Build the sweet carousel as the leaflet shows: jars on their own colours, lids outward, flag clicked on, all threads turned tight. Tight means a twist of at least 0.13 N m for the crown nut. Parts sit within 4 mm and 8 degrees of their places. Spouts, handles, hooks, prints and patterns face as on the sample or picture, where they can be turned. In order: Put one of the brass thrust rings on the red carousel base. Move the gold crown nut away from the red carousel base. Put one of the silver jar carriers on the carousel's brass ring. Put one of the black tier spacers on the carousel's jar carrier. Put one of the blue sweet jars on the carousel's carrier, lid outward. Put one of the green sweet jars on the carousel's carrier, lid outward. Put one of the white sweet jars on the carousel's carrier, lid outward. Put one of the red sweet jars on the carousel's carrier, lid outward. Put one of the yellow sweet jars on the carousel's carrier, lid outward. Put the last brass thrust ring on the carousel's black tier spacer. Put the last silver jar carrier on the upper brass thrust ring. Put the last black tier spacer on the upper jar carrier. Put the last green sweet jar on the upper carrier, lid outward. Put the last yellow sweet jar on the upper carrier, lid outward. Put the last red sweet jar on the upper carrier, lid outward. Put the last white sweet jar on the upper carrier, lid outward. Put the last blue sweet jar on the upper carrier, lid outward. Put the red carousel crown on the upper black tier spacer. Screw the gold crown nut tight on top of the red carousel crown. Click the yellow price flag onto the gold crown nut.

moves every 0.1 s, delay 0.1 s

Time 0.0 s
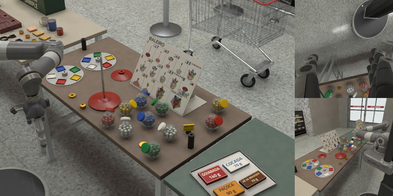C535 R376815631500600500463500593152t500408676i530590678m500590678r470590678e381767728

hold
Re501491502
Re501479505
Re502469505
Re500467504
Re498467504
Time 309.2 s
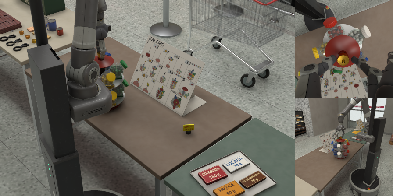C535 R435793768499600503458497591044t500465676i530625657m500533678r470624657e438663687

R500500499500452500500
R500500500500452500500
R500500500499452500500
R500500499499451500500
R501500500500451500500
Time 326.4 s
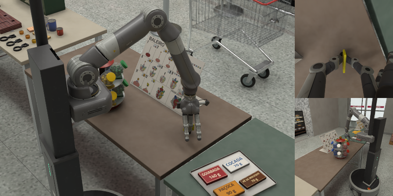C535 R551865696501600491509491401002t500486676i530625657m500511679r470621660e505709694

R500497500t500528484i500492506m500458471r500494505
R499491500t500528484i500492506r500494505
R495484502500498500500i500492506m500458472r500493505
R489477507500494500500i500492505r500495504
R480472513500488500500i500492505r500496503
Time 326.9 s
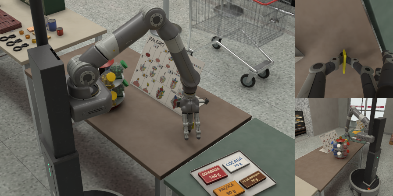C535 R550862696501600491510491401000t500488675i530613666m500510677r470612667e503706694

R469471519499483500500i500492505
R461470524499479500500i500492505
R459469526500477500500i500492505
R459469525500477501500e466469499
R458469524499477501500e466471497
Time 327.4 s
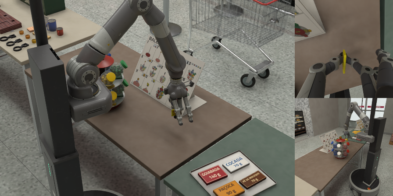C535 R533846707505600492543491410000t500488675i530601674m500510677r470608670e487689697

R459469525499477500500e464473496
R458469526500477501500i500500499
R458469526500477501500
R459469525500477501500i500499500
R459469525499477501500i500497501
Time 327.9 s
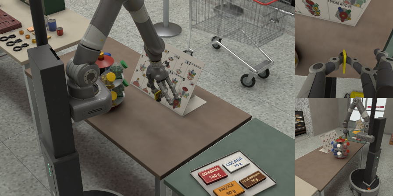C535 R507826723508600495580490441000t500488675i530597675m500510677r470608670e462671692

R459469525499477501500
R459470526500477501500
R459469526500477501500
R458469525500477501500
R458469526500477501500
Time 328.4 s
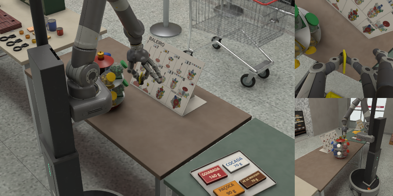C535 R486811736510599498597490479000t500488675i530595676m500510677r470608670e447664685

R459469526500477501500
R459469526500477501500
R459469526500478501500
R459469526500477501500
R459469526500477501500
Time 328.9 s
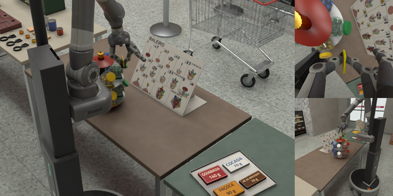C535 R461791751510599503596489527000t500488675i530595676m500510677r470608670e432660675

R459468526500477501500
R461470525500478500500
R465474522500481500500
R472481518500485501500
R480491513500488501500
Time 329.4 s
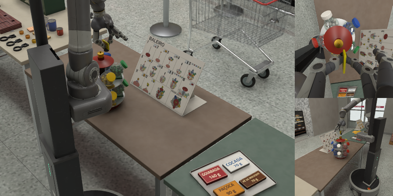C535 R441776763509599506579489561000t500488675i530595676m500510677r470608670e429660673

R488500508500492501500
R494507504
R498508501
R500504500
hold
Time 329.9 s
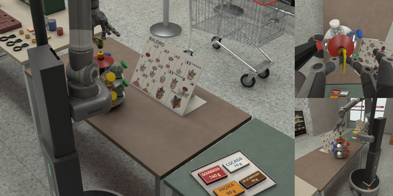C535 R434776768508599507570490570000t500488675i530595676m500510677r470608670e430660676

hold
R501500500
hold
hold
hold
R500504500501499500500
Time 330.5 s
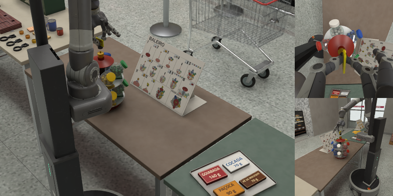C535 R435777768507599507571490570000t500488675i530595676m500510677r470608670e430660676

R500508499501499501500
R500509499501500501500
R500509500501500501500
R500509500
R500508500
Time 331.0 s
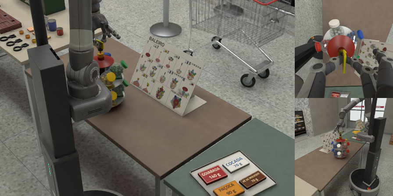C535 R435781767506599509570490571000t500488675i530595676m500510677r470608670e431661678

R500506500
R501505501
R501503501
hold
hold
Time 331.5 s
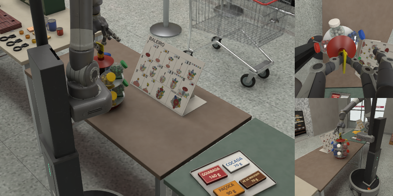C535 R435784767506599508570490571000t500488675i530595676m500510677r470608670e431661679

R500502501
R500504500
R500506500
R501509501
R501511501
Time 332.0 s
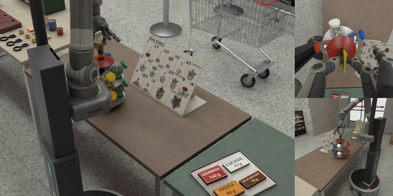C535 R434784767506599509570490571000t500488675i530595676m500510677r470608670e432661679

R501511501
R501511501
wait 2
R501510501
R501507501
R501504501
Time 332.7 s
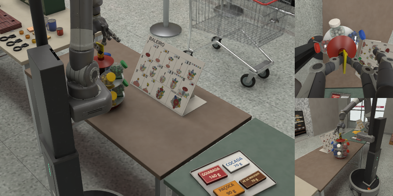C535 R434784767505600508570490571000t500488674i530595676m500510677r470608670e432661679

R501501501
R501499501
R501497501
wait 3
Rt500515493m500477488
Rt500501500m500499500
Rt500499500m500501500
